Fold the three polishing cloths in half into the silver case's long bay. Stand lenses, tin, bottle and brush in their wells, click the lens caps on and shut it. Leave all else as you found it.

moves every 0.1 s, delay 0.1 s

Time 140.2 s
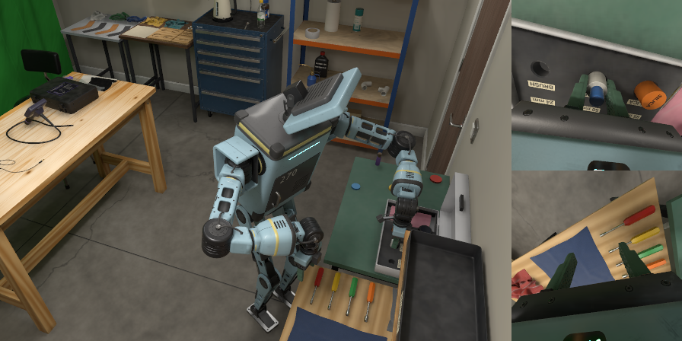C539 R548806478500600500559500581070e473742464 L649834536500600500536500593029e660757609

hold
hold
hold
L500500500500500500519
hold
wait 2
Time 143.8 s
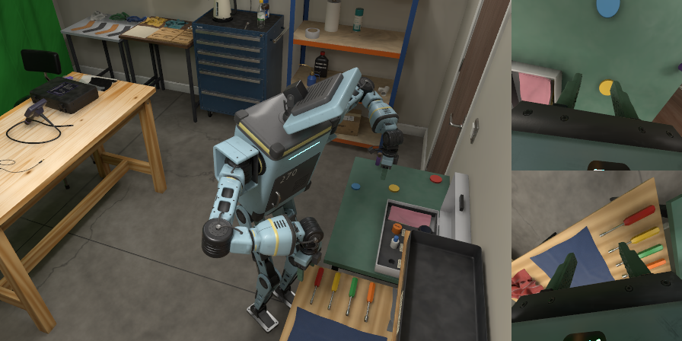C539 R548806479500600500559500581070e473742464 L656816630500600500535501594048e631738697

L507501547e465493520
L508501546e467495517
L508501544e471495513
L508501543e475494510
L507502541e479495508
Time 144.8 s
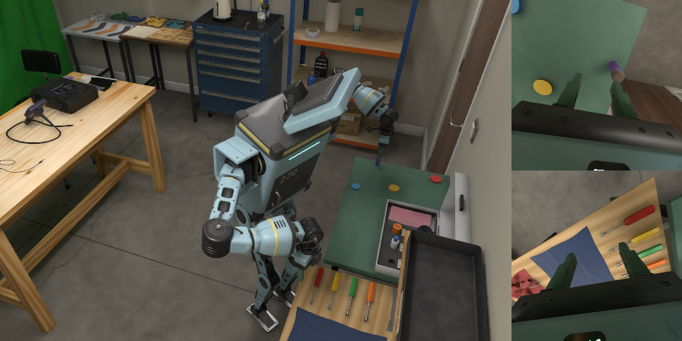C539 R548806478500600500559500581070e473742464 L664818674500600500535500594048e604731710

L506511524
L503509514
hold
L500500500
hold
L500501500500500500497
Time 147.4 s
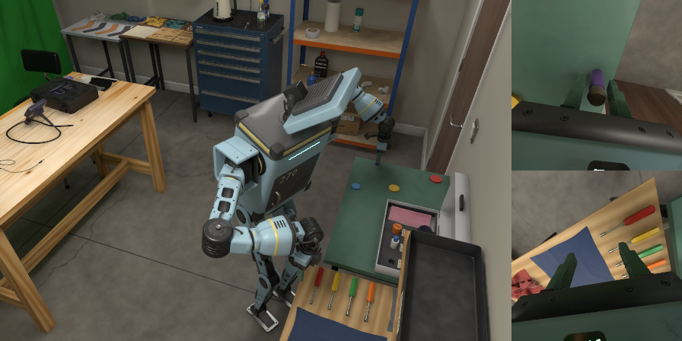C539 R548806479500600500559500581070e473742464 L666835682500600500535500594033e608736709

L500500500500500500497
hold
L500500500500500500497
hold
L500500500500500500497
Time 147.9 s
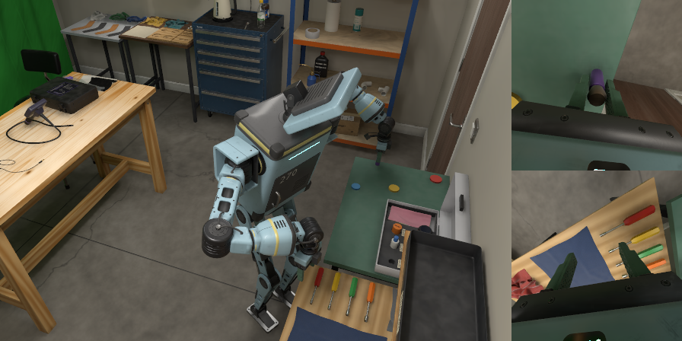C539 R548806478500600500559500581070e473742464 L666835682500600500535500594027e608736709

hold
L500500500500500500497
hold
L500500500500500500497
hold
hold
L500500500500500500497
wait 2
L500488498
L499477496
L498476492
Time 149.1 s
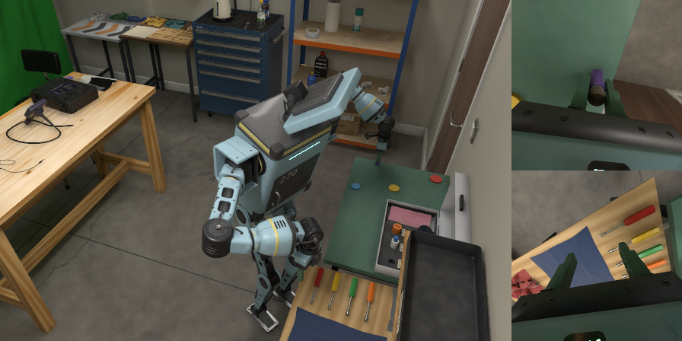C539 R548806479500600500559500581070e473742464 L666833682500600500535500594024e608735709

L497482488
L496486481e499499500
L494488473e502501499
L492490465e507500498
L490491460e512500496
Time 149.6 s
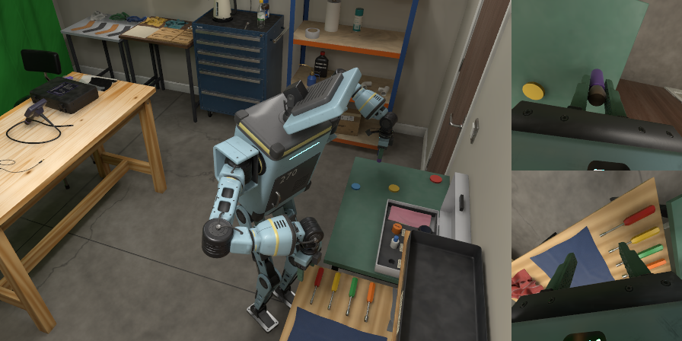C539 R548806479500600500559500581070e473742464 L664823674500600500535500594024e606733709

L490493458e515502495
L490494458e518504493
L490495458e521505491
L490496458e524505489
L491497458e527507487
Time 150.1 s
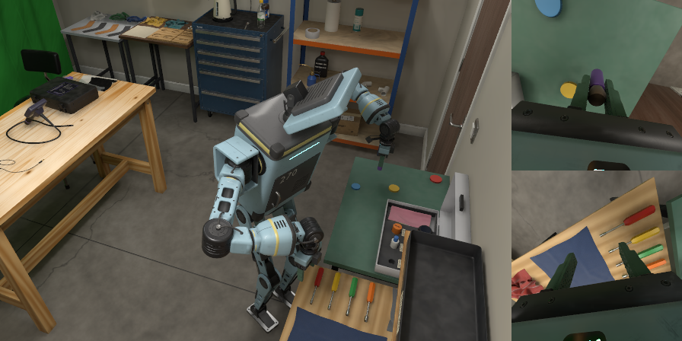C539 R548806479500600500559500581070e473742464 L659820651500600500535500594024e614734706

L491497457e529508484
L491497456
L491497455
L491496454
L490498454
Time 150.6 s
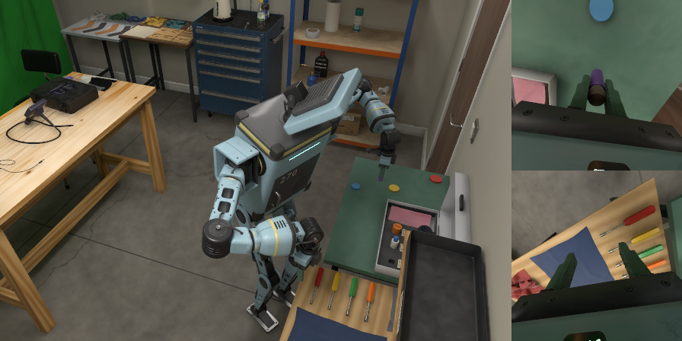C539 R548806478500600500559500581070e473742464 L654818626500600500535500594024e634739694

L490498453
L491498453
L491498452
L490498452
L489499453e527504452
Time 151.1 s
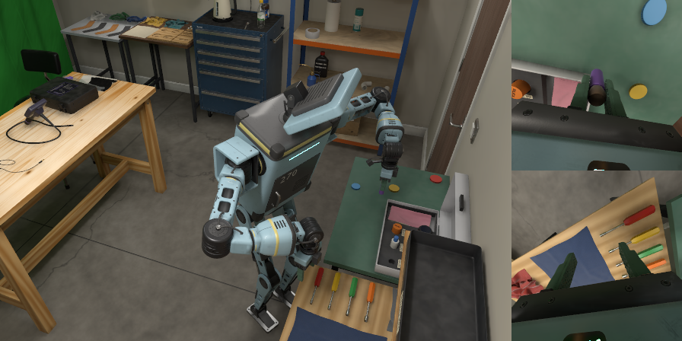C539 R548806479500600500559500581070e473742464 L649817603499600500535500594024e649743678

L489498453e523503451
L489498453e519505450
L487499454e516504450
L487499455e512504450
L487497455
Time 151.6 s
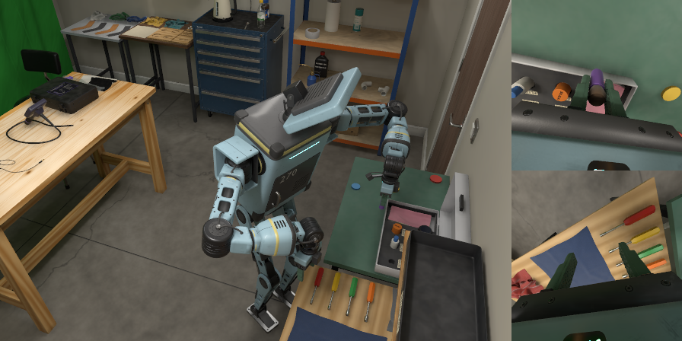C539 R548807479500600500559500581070e473742464 L643816578499600501535500594024e662745651

L487498456
L487499457
L488498457
L490498458
L492499460e495500460
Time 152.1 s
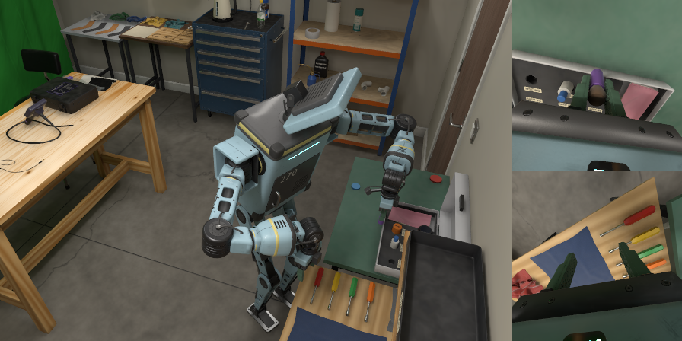C539 R548806478500600500559500581070e473742464 L637815554499600501535500594024e664748625

L494500462e494499463
L496500462e492500465
L498501462
L501501463
L504503466
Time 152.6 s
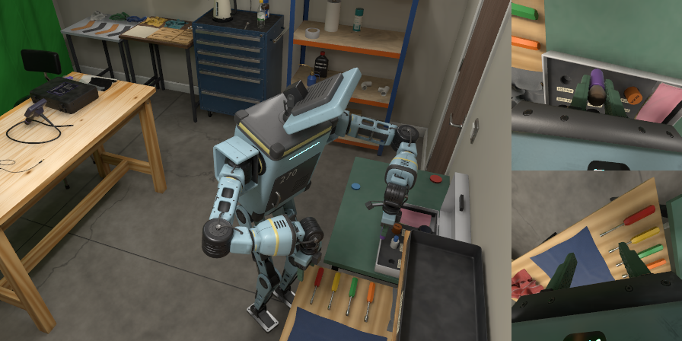C539 R548806478500600500559500581070e473742464 L634815531500600501535500594024e659749601

L507503469
L510504473499500500500
L513506477
L514508481
L510506489
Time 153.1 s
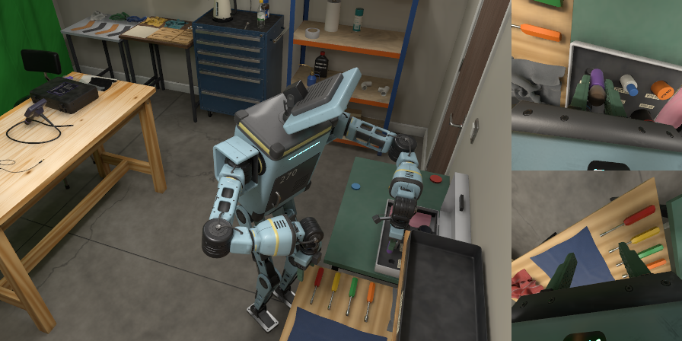C539 R548806478500600500559500581070e473742464 L639818516499600500535500594024e654751590

hold
hold
hold
L500507500
L501514499e498504497
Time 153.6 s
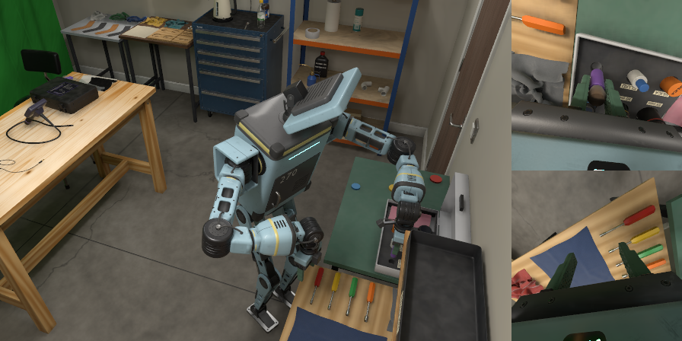C539 R548806479500600500559500581070e473742464 L641819515500600500535500594024e653752590

L501516499e498505497
L501513499e498505498
L500510500
L499505500
L499503501
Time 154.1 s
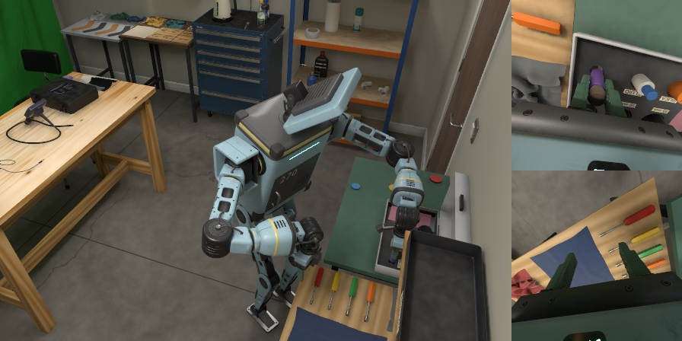C539 R548806478500600500559500581070e473742464 L641826514500600500535500593024e652754589

hold
hold
hold
L500501500
L500502500
L500504500
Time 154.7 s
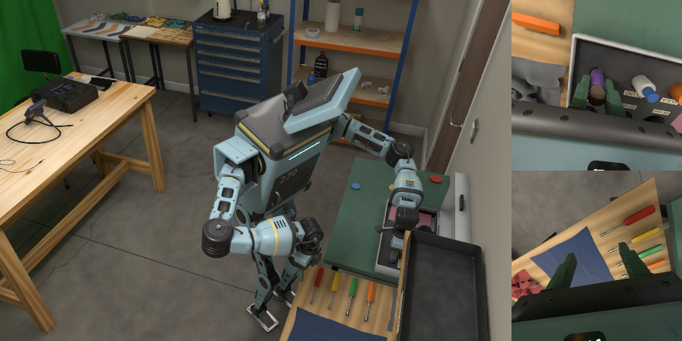C539 R548806478500600500559500581070e473742464 L641827514500600500535500594024e652755589

L500505500
L500505500
L501504499
L501504499
L500505500
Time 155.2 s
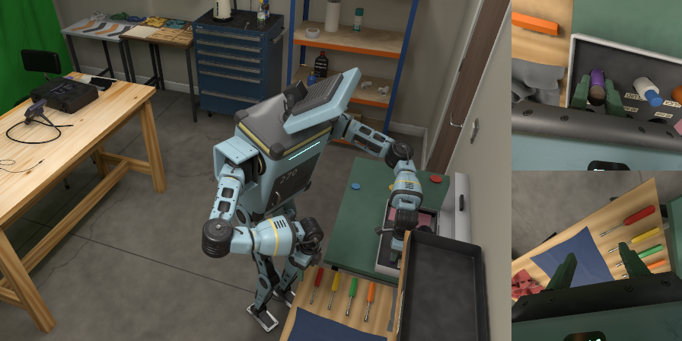C539 R548806479500600500559500581070e473742464 L641829514500600500536500593024e652756589

L500505500
L500504500
L500504500
L500505500
L500505500
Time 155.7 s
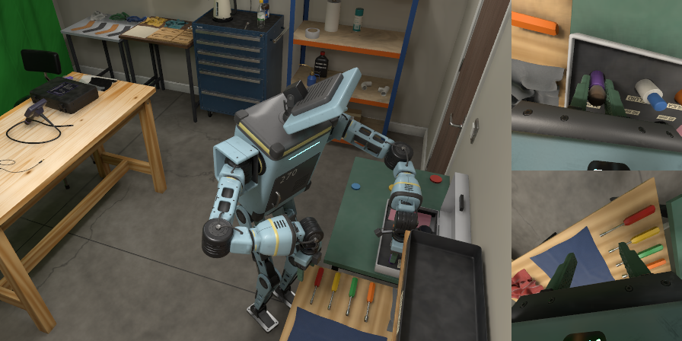C539 R548806478500600500559500581070e473742464 L641831514500600500535500593024e651757589

L500504500
L500504500
L500504500
L500504500
hold
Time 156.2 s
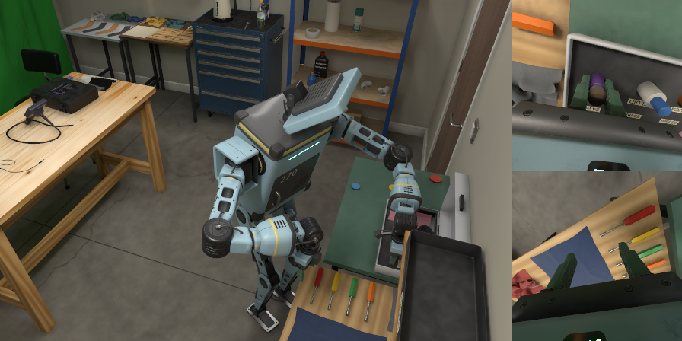C539 R548806478500600500559500581070e473742464 L641834514500600500535500594024e651759588

L500500500
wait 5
L500500500500500500520
hold
hold
hold
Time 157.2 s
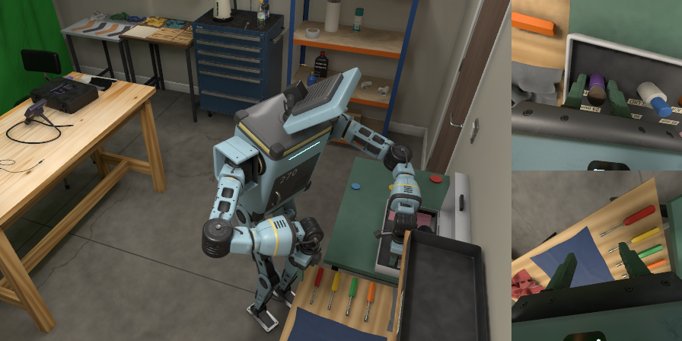C539 R548806478500600500559500581070e473742464 L641834514500600500535500593042e651759588

hold
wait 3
L500487500
L499473500
L499468501
L498472504501500500504
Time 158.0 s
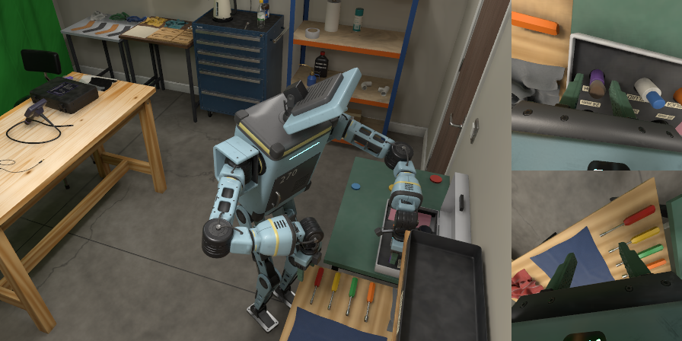C539 R548806478500600500559500581070e473742464 L641828514500600500535500593044e652756589

L495474512
L492477523500500499503
L491482534e515487528
L493488539500500499500
L498495541500500499500
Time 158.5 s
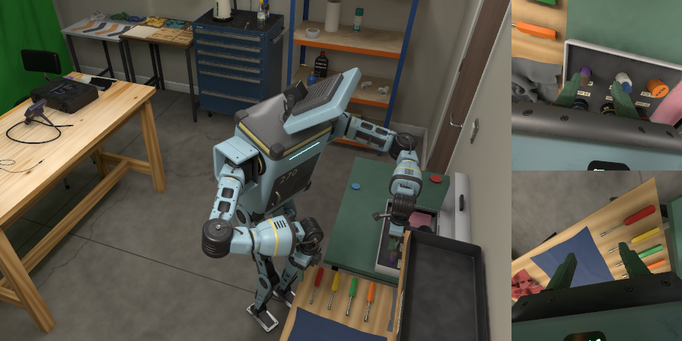C539 R548806478500600500559500581070e473742464 L638815523501600500536500593050e657749597

L504500542500500499505
L510501543500500499500
L513501546500500499500
L515502548500500499500e507495549
L517502549500500499505
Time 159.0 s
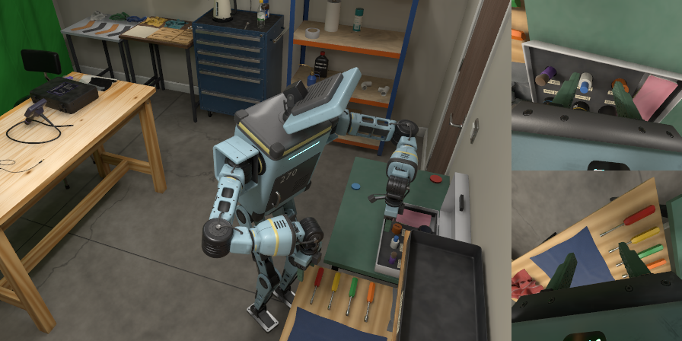C539 R548806478500600500559500581070e473742464 L640814546503600499535500593055e663748619

L518502548500500499500
L518503548500500499500
L518503548
L518503547500500499503
L518504546
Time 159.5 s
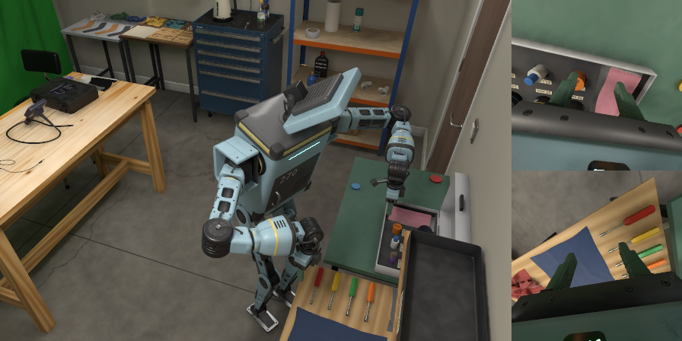C539 R548806478500600500559500581070e473742464 L650815572505600498535500594060e662746648

L518506546
L519506545500500499500
L519506544500500499504
L519507543
L519508542500500499500
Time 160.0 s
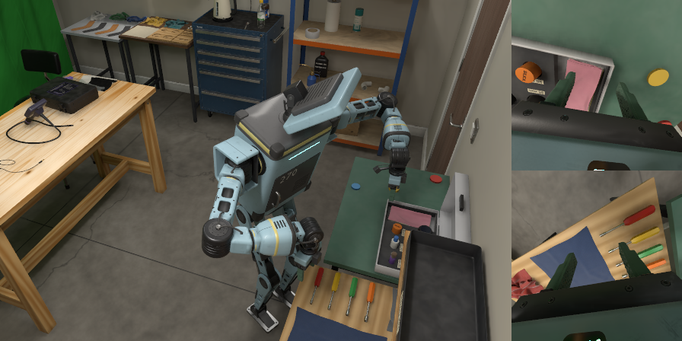C539 R548806479500600500559500581070e473742464 L659818597506600497536500593067e652744673

L517509540
L516509537
L515509535
L515510533500500499503e484498517
L513513530e486500514
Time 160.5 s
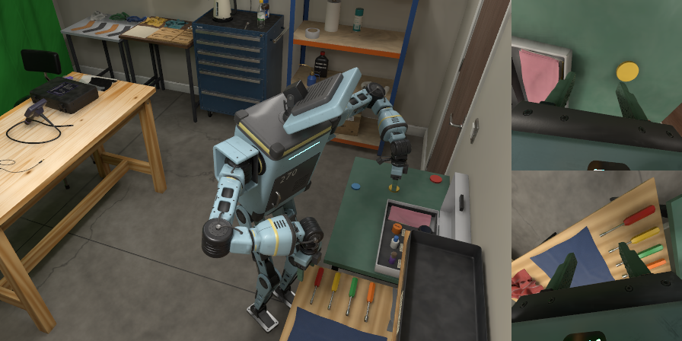C539 R548806479500600500559500581070e473742464 L668822618507600497536500593067e641740688

L512514527
L511516525
L509515521
L505509512
L502503505
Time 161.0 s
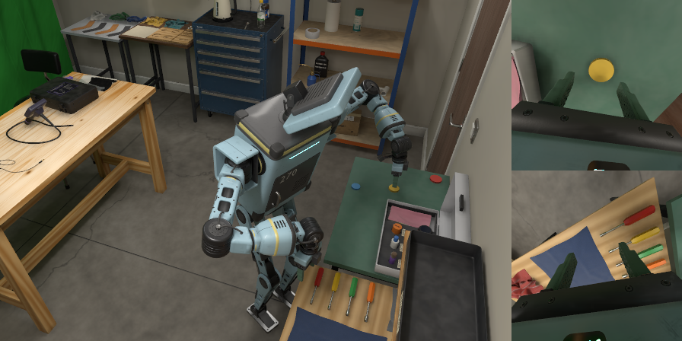C539 R548806479500600500559500581070e473742464 L674830632508600497536500593070e636739693

hold
hold
L500504499500499500497
L500509499
L500513500
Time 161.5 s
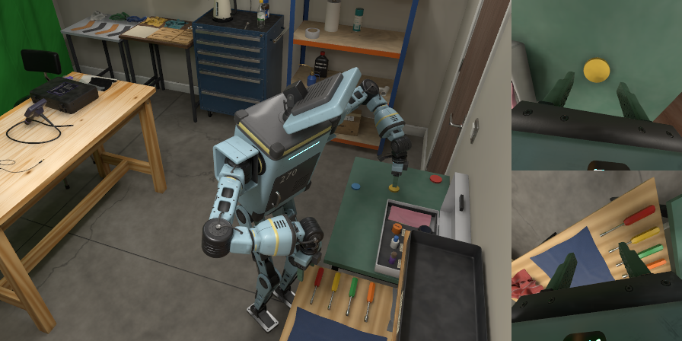C539 R548806479500600500559500581070e473742464 L675832633508600497535500594070e637739692

L500514500
L500515499
L500514500
L500513500
L500511500
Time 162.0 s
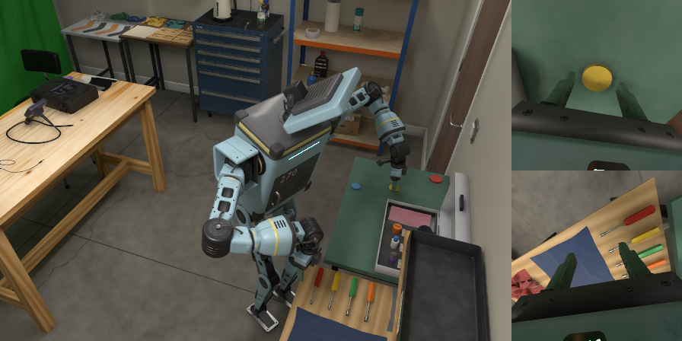C539 R548806478500600500559500581070e473742464 L675839633508600497535500594067e639740690

L500506500
hold
hold
L500500500500500500491
hold
hold
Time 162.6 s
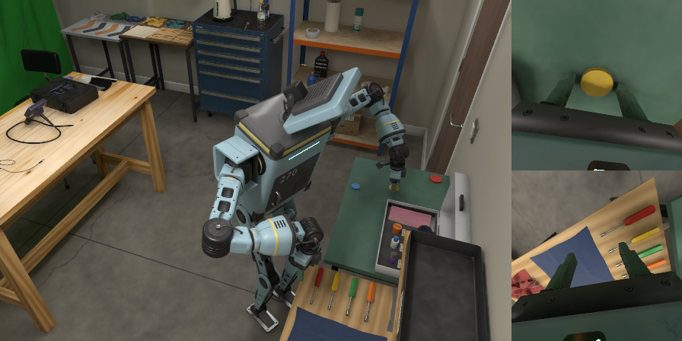C539 R548806478500600500559500581070e473742464 L675842633508600497535500594067e640741689

L500500500500500500491
hold
L500500500500500500491
hold
hold
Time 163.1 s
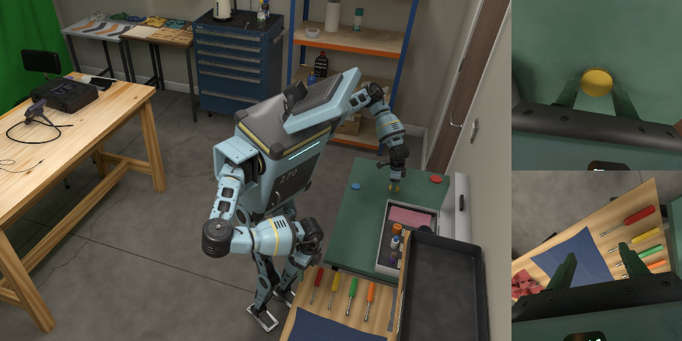C539 R548806478500600500559500581070e473742464 L675842633508600497535500594049e640741689

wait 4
L500489499
L500477498
L500473496
L499477493
L499480484
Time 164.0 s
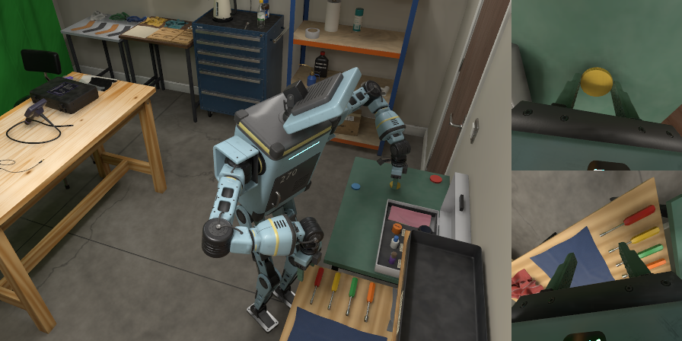C539 R548806479500600500559500581070e473742464 L675833632508600497535500594049e637739691

L499482475
L498484465
L497486460
L497488459
L498489460
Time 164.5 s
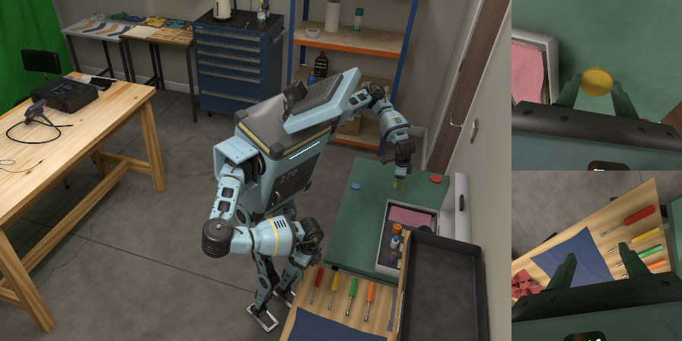C539 R548806479500600500559500581070e473742464 L674825618508600497535500594049e643741686

L499489460
L499489459
L499490458
L499492457e519501464
L500493456
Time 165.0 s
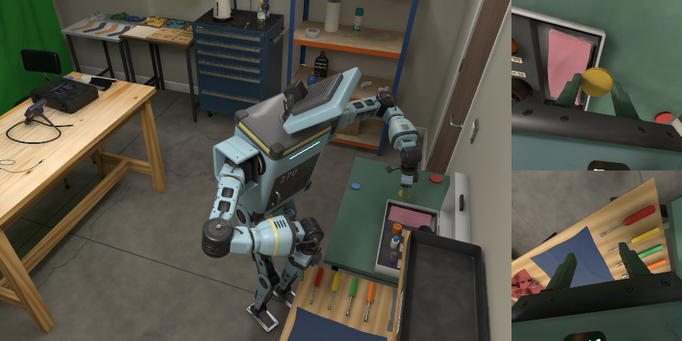C539 R548806479500600500559500581070e473742464 L673819596508600498535500594049e654744670

L500493456
L499496456
L499497456
L499498457
L499498458
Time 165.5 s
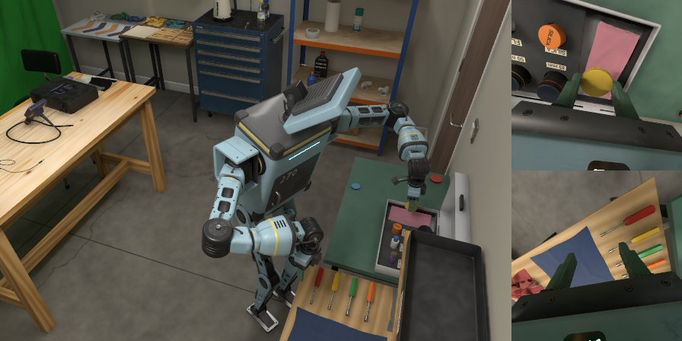C539 R548806479500600500559500581070e473742464 L673816570508600498535499594049e663746644

L499499458499500500500e504500460
L499499459
L500499461
L501500462
L501500464
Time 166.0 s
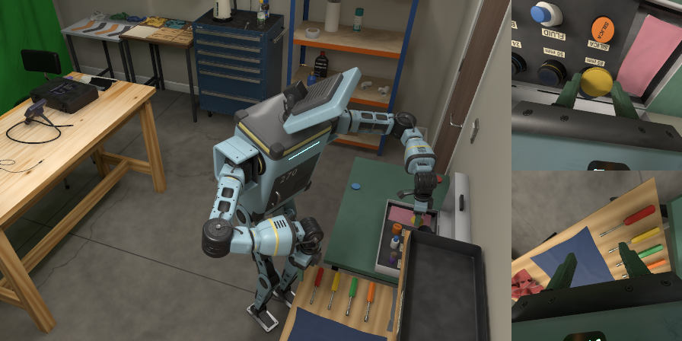C539 R548806478500600500559500581070e473742464 L673816550508600497535500594049e664746627

L501500466
L502502468
L502503470
L502504472
L503504476
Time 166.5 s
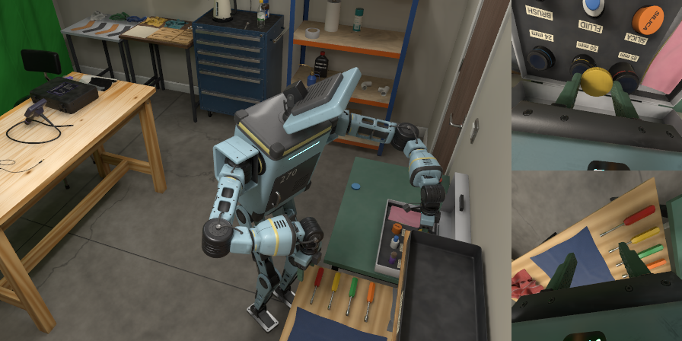C539 R548806478500600500559500581070e473742464 L674817531508600497535500594049e660749606

L502503486
hold
hold
hold
hold
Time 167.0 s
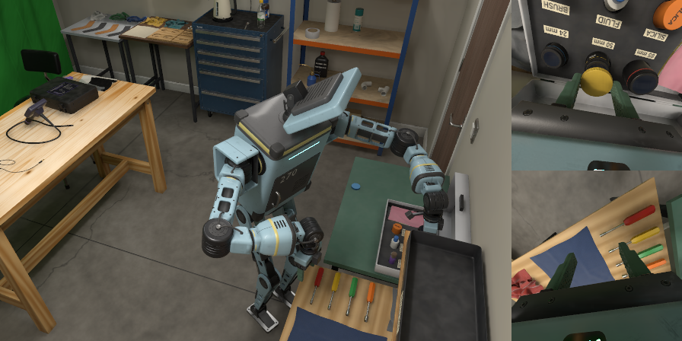C539 R548806479500600500559500581070e473742464 L675818526508600497535500594049e659749602

L500507500e500500498
L500514500e499503497
L500516500
L500513501
L500509501
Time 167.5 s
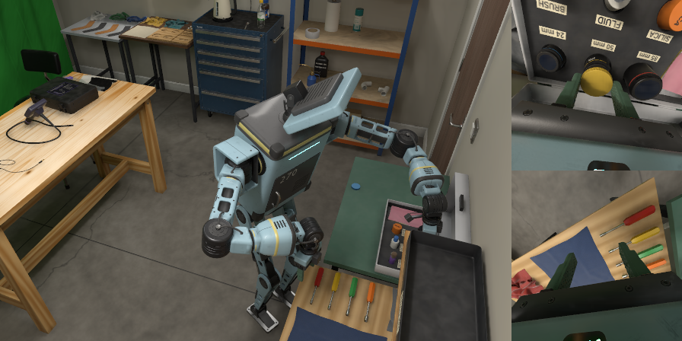C539 R548806478500600500559500581070e473742464 L675822526508600497535500594049e659751602

L500506500
hold
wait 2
L500500500
L500501500
L500502500
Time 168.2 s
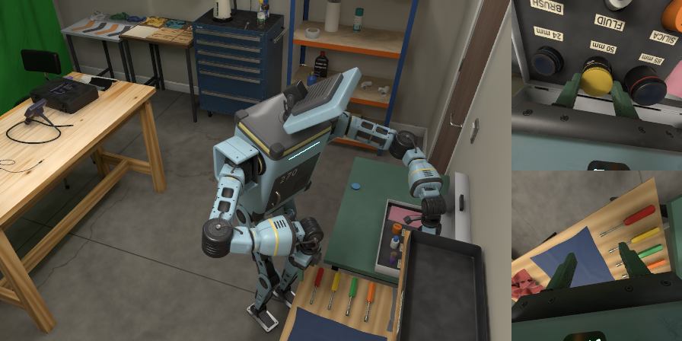C539 R548806478500600500559500581070e473742464 L675825526508600497535500594049e658752602

L500503500
L500503500
L500503500
L500503500
L500502500
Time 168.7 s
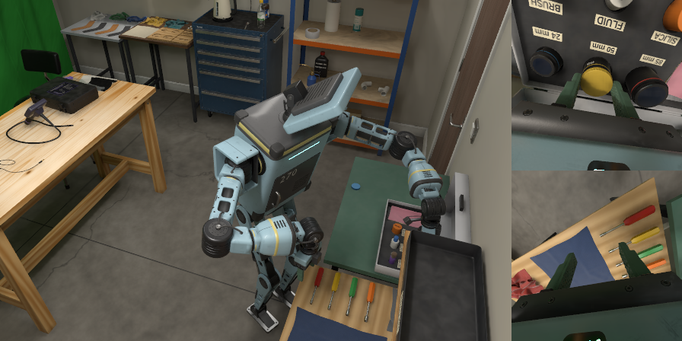C539 R548806479500600500559500581070e473742464 L675826526508600497535500594050e658753601

L500502500
L500503500
L500503500
L500500500
hold
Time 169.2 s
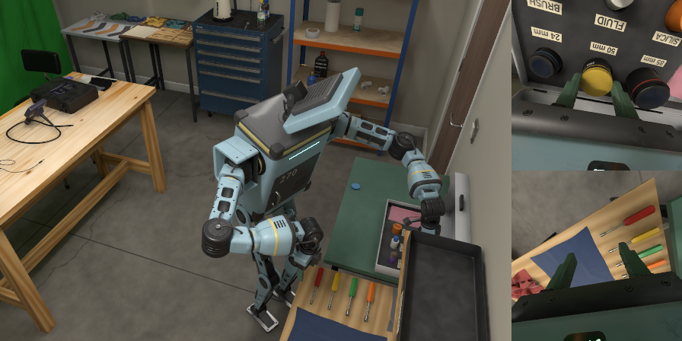C539 R548806479500600500559500581070e473742464 L675827526509600497535500594049e658753601

hold
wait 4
L500502500
L500505500
L500508500
L500509501
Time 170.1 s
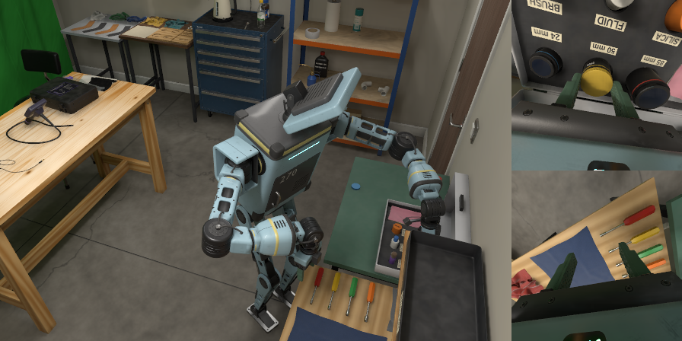C539 R548806479500600500559500581070e473742464 L675827526509600497535500594049e658753601

L500510501
hold
L500510501
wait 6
L500508500
L500505500
L500503500
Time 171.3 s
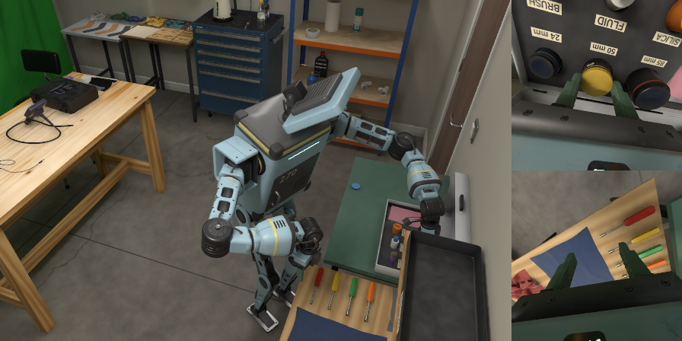C539 R548806479500600500559500581070e473742464 L675827526509600497535500594049e658754601

L500500500
hold
hold
L500500500
hold
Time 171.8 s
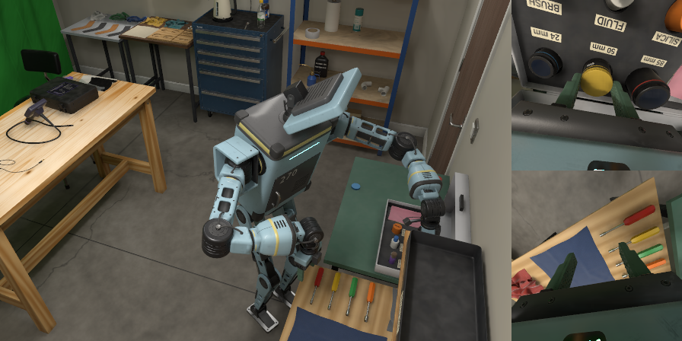C539 R548806478500600500559500581070e473742464 L675827526508600497535500594049e658754601

hold
L500498500
L500496500
hold
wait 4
L500502500
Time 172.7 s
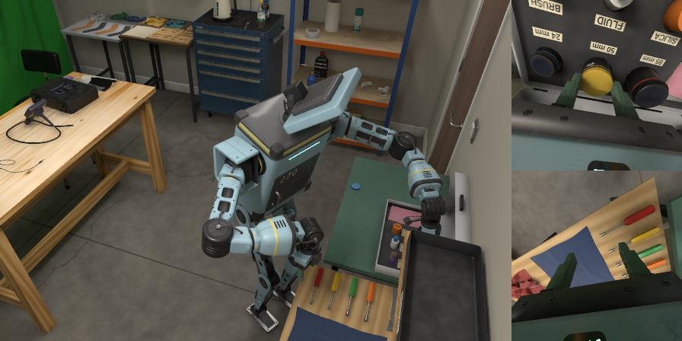C539 R548806478500600500559500581070e473742464 L675826526508600497535500594049e658753601

L500504500
L500504500
L500502500500500500516
hold
hold
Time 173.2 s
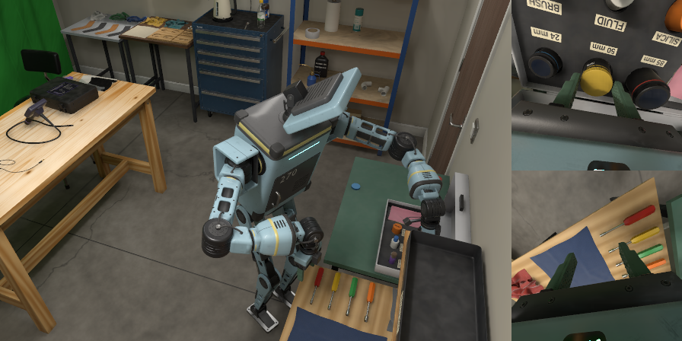C539 R548806478500600500559500581070e473742464 L675827526508600497535500594066e658754601

hold
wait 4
L500487501
L499475502500500500503
L499473506
L499480514501501501500
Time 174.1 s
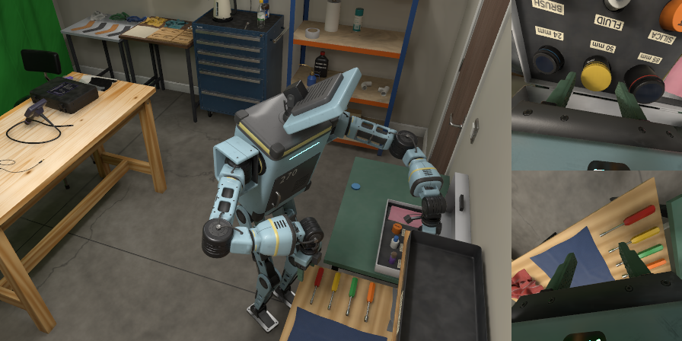C539 R548806478500600500559500581070e473742464 L675822526508600497535500594069e659751603

L502485526
L505488537500500500500e511489537
L508494541
L509498540500500500503
L510500540
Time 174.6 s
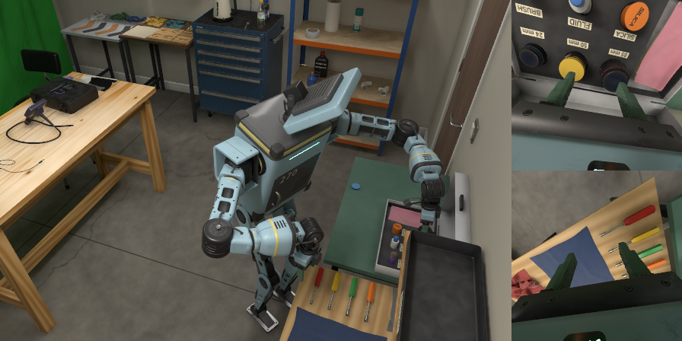C539 R548806479500600500559500581070e473742464 L676814541508600497536500593068e663746618

L511500542
L512501544
L513501546
L515501547
L517501547501500500503e493494539
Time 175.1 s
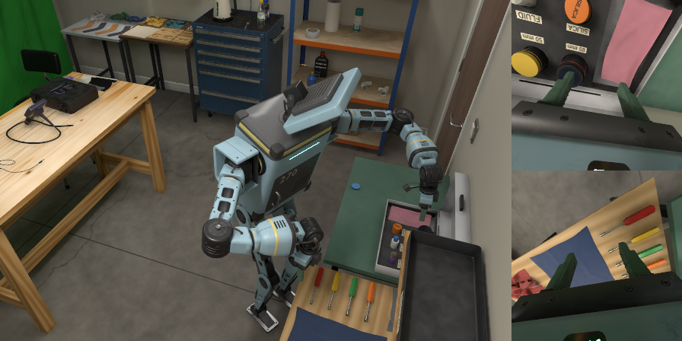C539 R548806479500600500559500581070e473742464 L682814564508600497536500593071e664746640

L519501546
L521500545
L523502545
L525501542
L526501541
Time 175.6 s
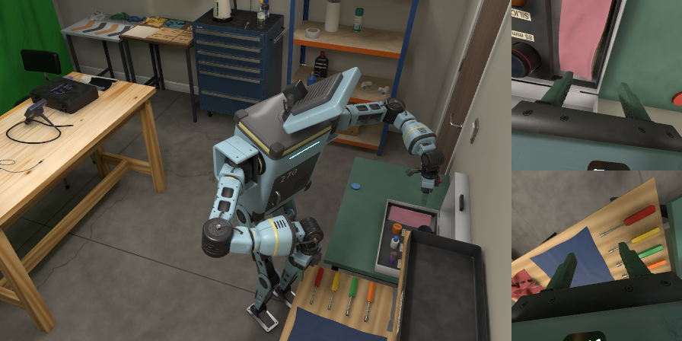C539 R548806479500600500559500581070e473742464 L692815588508600497536500593074e659744659

L527502541500500500503
L528504541
L528505541
L527506540
L527506540
